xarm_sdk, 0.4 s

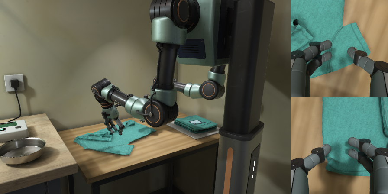R 436 -82 77, 6 49 -87, 100 -4 5, 30, tips 0 -24 145, 12 23 147, -12 23 147. L 410 162 96, 2 -35 -94, -100 2 -3, 28, tips 0 23 145, 12 -22 147, -12 -22 147. Base. Camera -364 858 520, 63 -74 -24, -76 -65 1
right.set_servo_cartesian([435.9, -81.8, 77.2, 177.0, -29.6, 89.4])
right.set_gripper_position(199)
right.move_thumb(0.0, -23.8, 145.1)
right.move_index(11.5, 23.0, 146.6)
right.move_middle(-11.5, 22.7, 146.5)
left.set_servo_cartesian([409.6, 162.1, 95.8, -178.3, -20.4, -91.8])
left.set_gripper_position(186)
left.move_thumb(0.0, 23.0, 145.5)
left.move_index(11.5, -21.7, 146.6)
left.move_middle(-11.5, -21.6, 147.0)
base.move(0.0, 0.0, 0.0)

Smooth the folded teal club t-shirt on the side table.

right.set_servo_cartesian([422.8, -101.8, 70.1, 179.2, -24.7, 86.9])
right.set_gripper_position(201)
right.move_thumb(0.0, -24.1, 145.2)
right.move_index(11.5, 23.3, 146.5)
right.move_middle(-11.5, 22.5, 146.4)
left.set_servo_cartesian([368.1, 164.2, 79.7, -179.7, -17.6, -91.3])
left.move_thumb(0.0, 23.1, 145.4)
left.move_index(11.5, -21.8, 146.6)
base.move(0.0, 0.1, 0.0)
